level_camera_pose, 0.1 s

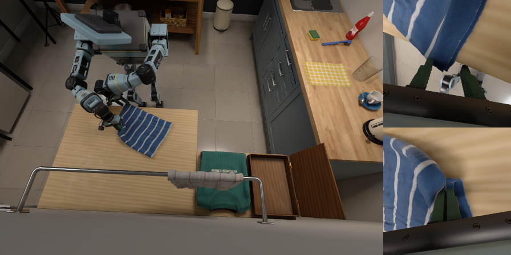R -439 1108 480, 32 92 -24, -95 32 -3, 2. L -450 1122 698, 46 89 -2, -89 46 5, 50. Base. Camera 1131, 3 91 42, 100 -4 0
R390777370532592476405532497002 L387780424546589498411546505050 B500500500

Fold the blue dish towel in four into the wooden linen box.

R390777370533591475406533496000 L387782425549587498413549505050
